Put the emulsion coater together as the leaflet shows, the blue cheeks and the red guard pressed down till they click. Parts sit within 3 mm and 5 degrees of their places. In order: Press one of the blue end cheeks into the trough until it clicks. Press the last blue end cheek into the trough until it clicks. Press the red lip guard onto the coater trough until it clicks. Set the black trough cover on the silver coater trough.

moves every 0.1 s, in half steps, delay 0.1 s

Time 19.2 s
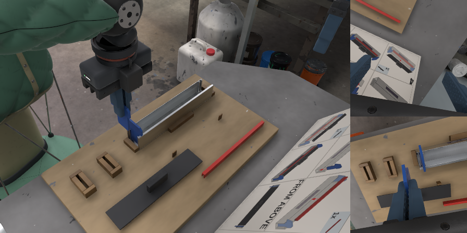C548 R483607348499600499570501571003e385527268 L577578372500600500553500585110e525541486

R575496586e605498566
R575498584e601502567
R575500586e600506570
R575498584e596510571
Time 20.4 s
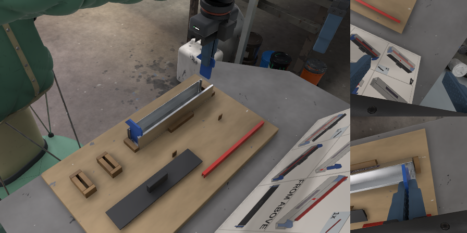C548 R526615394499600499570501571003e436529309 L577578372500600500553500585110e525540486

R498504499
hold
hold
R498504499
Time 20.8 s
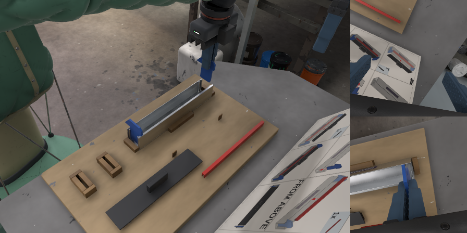C548 R526617394500600500570500571003e437530309 L576578372500600500553500585110e524540486

R498510499
R496518499
R496524499
R496532499
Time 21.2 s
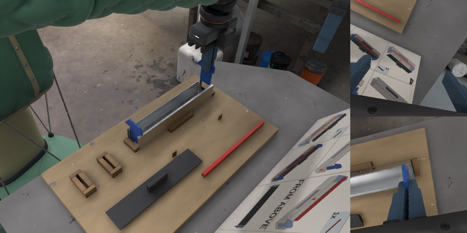C548 R526620394500600500570500571003e438531309 L576578372500600500553500585110e525540486

R498536499e519524503
R498536500500500498500
R498530499
R498526499
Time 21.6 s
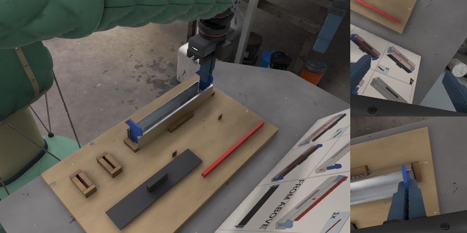C548 R526628394500600499570500571003e440533309 L576578372500600500553500585110e525540486

R498518499
R498514499
R498514499
R498516499
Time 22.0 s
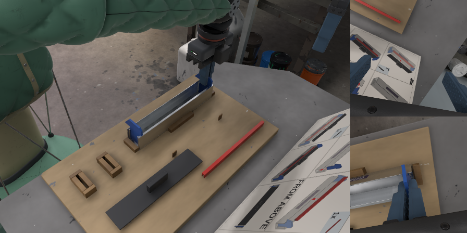C548 R526630394500600500570500571003e441535309 L576578372500600500553500585110e525540486

R498514499
R498508499
R498500499
R498494499
R498488499
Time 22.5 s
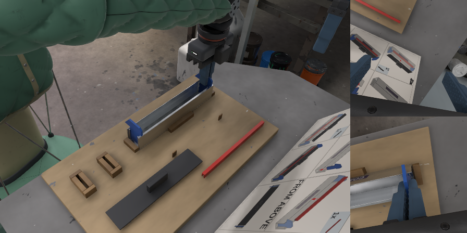C548 R526630394500600500570500571003e441535309 L576578372500600500553500585110e525541486

hold
hold
hold
R496494499
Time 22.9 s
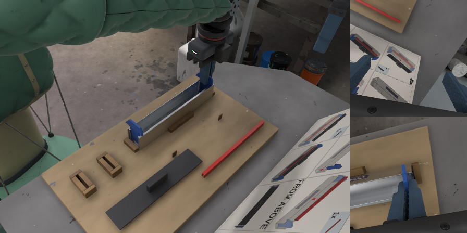C548 R527629394501600500570499571003e440535308 L576578372500600500553500585110e524540486

hold
R496500499
R496504499499500502522
R496504501
R498500500500500500500
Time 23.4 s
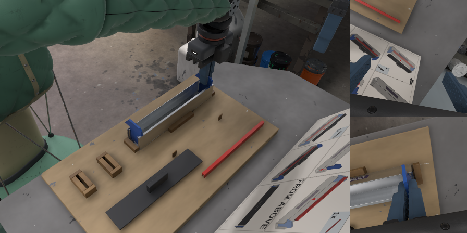C548 R526629394500600500570500571003e441535309 L576578372500600500553500585110e524540486

hold
R498492499
R498472499e501500506
R497450497500502500500e495490505
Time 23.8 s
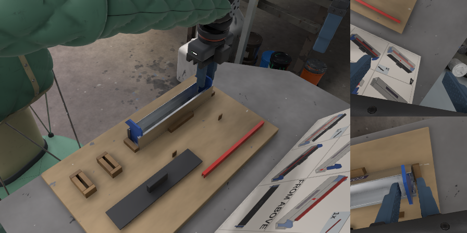C548 R526629394500600500570500571025e441535309 L576578372500600500553500585110e524540486

R501442489500512500500e491484504
R505448478500524500500e492488500
R508460467500534500500e493492498
R511472460500538500506e495496495
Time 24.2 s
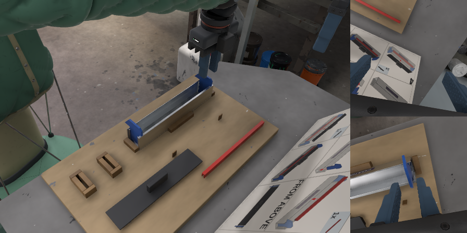C548 R527620392500600500576500565025e437530309 L576578372500600500553500585110e524540486

R514482457500540500500e497498497
R516486455500540500500e497500497
R513490453500540500500
R513490453500540498500
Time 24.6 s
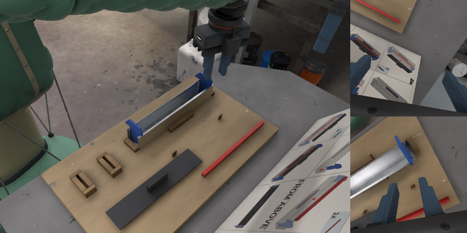C548 R530616383500600500591500542031e434527308 L576578372500600500553500585110e525540486

R513492453500540498500
R514494455500540500500
R513498453500542500500e504506501
R515500453500542500500e505504503
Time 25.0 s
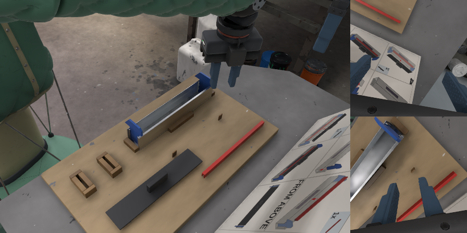C548 R534615373500600500599500511031e431524306 L576578372500600500553500585110e524540486

R515500453500540500500
R514502455500540498500
R514506455500540498500
R514508455500540500500
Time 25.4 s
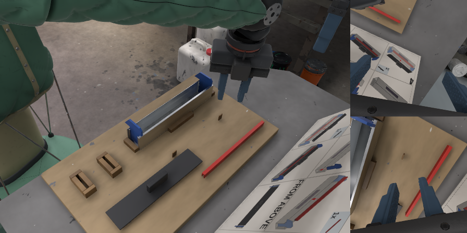C548 R537616365500600500599500485031e429523306 L576578372500600500553500585110e524540487

R512516456500540500500e516514504
R511522460500540500500
R510526465500540498500
R509532469500540500500
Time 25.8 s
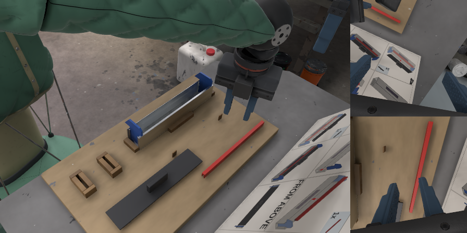C548 R540619356500600500591500458031e429523306 L576578372500600500553500585110e524541487

R504538476500540500500
R504544483500540500500e529532499
R502542491500528498500e530544486
R499538494500516498500e527546485
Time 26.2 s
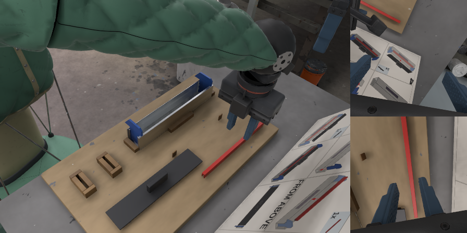C548 R542627351500600500575500433031e431525306 L576578372500600500553500585110e524540487

R497524497
hold
hold
hold
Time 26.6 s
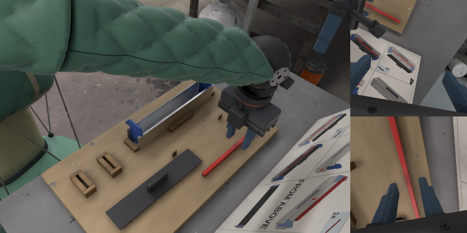C548 R542633350500600500570500428031e433529304 L576578372500600500553500585110e524541487

hold
hold
R498508499
R496516501
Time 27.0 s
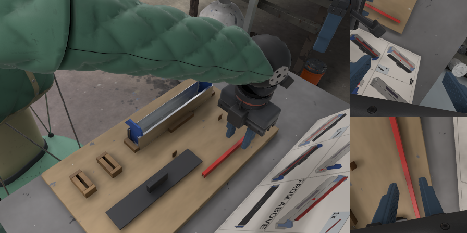C548 R542633350500600500570500428031e433529304 L576578372500600500553500585110e524541487

R496524501
R498524500
R498520499
R498512499500500500469
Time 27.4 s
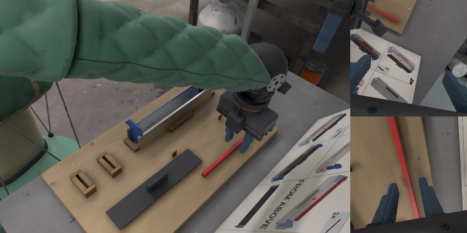C548 R542638350500600500570500428031e434531304 L576578372500600500553500585110e524541487

R496504499
R496502501
hold
hold
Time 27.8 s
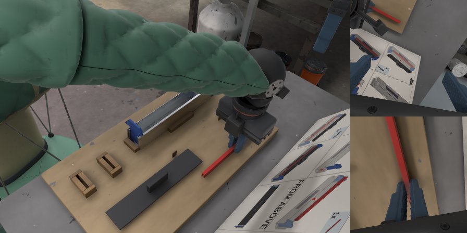C548 R542640350500600500570500428007e435532304 L576578372500600500553500585110e524541487

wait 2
R498476499
R494450501
R485424508e489480507
R473414515500498500500e484470508
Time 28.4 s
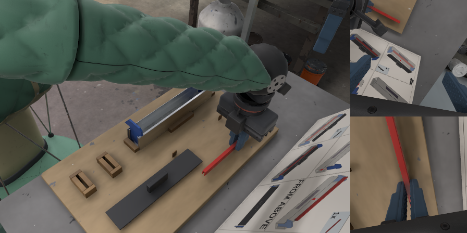C548 R542636350500600500570500428007e433530303 L577578372500600500553500585110e524541487

R455418528e475466506
R439436538e472468505
R421458549e470468505
R411472555e470468505
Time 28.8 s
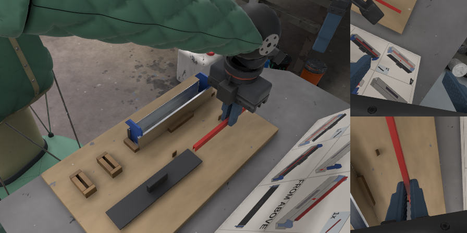C548 R534621356501600500570499429007e425520305 L576578372500600500553500585110e524541487

R405488559500498502500e474472504
R403496559e477474508
R407504558e482478509
R418508551e488486509
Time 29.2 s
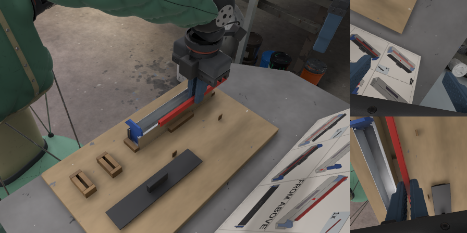C548 R515618368500600500571500429007e416511307 L576578372500600500553500585110e525540487

R439516538e500496508
R464518521
R484514510
hold
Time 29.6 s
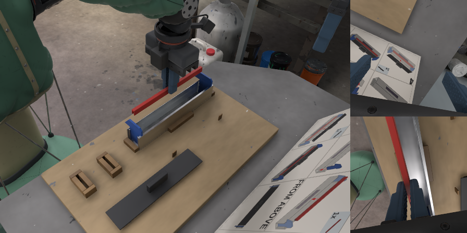C548 R503621376500600500571500429007e413507309 L576578372500600500553500585110e525541486

R496498499
R496496499
hold
hold
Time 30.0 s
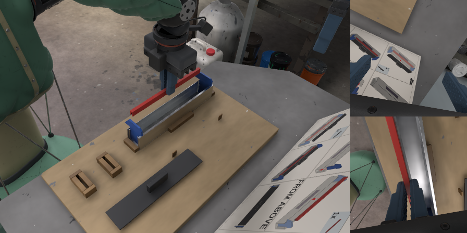C548 R503622377499600500571500429007e413507309 L576578372500600500553500585110e525541486

R498506499498500500500
R496516499497498503500
R496526499495498503500
R495530497497500503500
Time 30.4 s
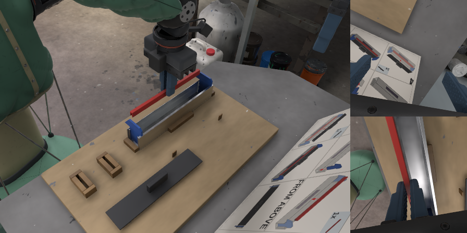C548 R503623377499600499571500430007e414507310 L576578372500600500553500585110e525541486

R495526497
R496518499
R498510500
R501504504
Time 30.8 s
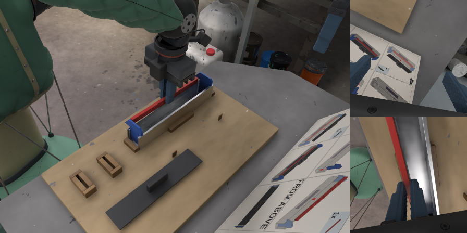C548 R502629376497600497571500430007e418509311 L576578372500600500553500585110e525541486

R501504504503500497500
R500510502505500495500
R498518499505500495500
R495522497e518516498
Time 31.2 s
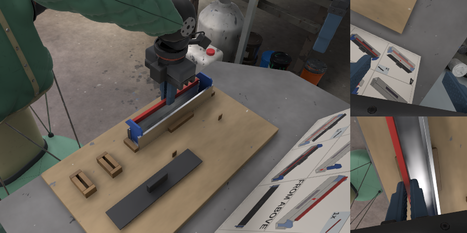C548 R503632377499600499571500430007e418511309 L576578372500600500553500585110e525541486

R495520497
R496524499
R495524497
hold
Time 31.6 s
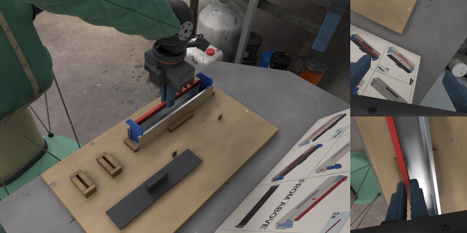C548 R503632377500600500571500430007e418510310 L576578372500600500553500585110e525541486

hold
R495522497
R495512497
R495502497
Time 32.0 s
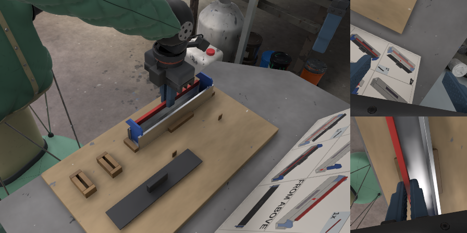C548 R503632377500600500571500430007e418511310 L576578372500600500553500585110e525541486

R495496497
R495490497
R494488500
hold
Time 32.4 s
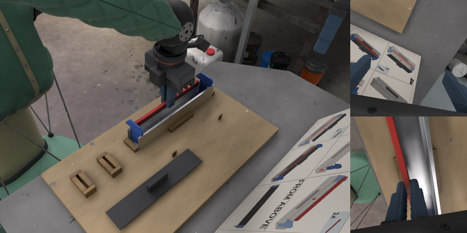C548 R503632376500600500571500430007e418511309 L577578372500600500553500585110e525541486

hold
hold
hold
hold
R498500499
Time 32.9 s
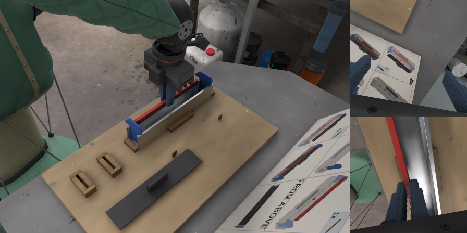C548 R503631377500600500571500430007e417510309 L576578372500600500553500585110e524541486

R498504499500500498514
hold
hold
R496498501500500500500
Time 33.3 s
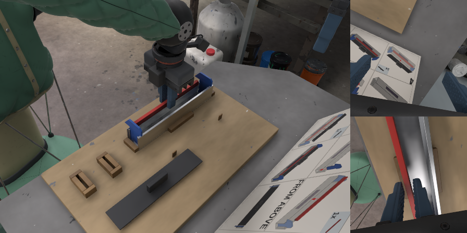C548 R503632377500600500571500430021e417510309 L576578372500600500553500585110e525541486

R498496500
R498482499
R496464493
R495460472e484500479
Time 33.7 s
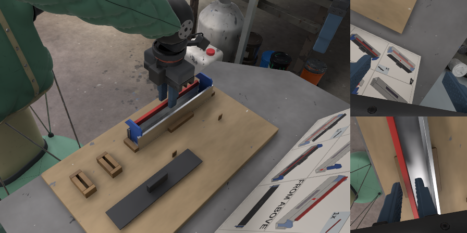C548 R503630376500600500571500430021e417510309 L577578372500600500553500585110e525541486

R493466448e479506466
R492476419e473514449
R491484399500502500509e468520438
R493490388e467524434
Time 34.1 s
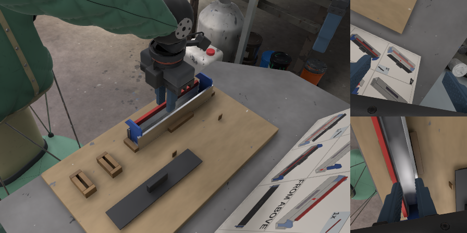C548 R502624364500600500571500430021e410509303 L576578372500600500553500585110e525541486

R491496389500502500500e467528436
R489498391500502500500e470546421
R490502393e474562412
R491508397498502500500e477568415
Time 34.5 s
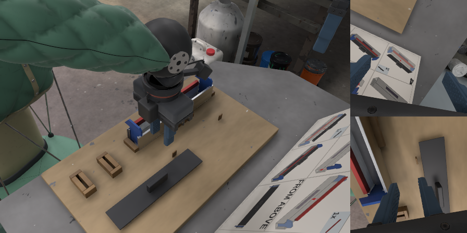C548 R500624339500600501570500429030e397516284 L576578372500600500553500585110e525541487

R492518409e484574421
R495522439e496560443
R496524466e509540471
R497514488e514520490
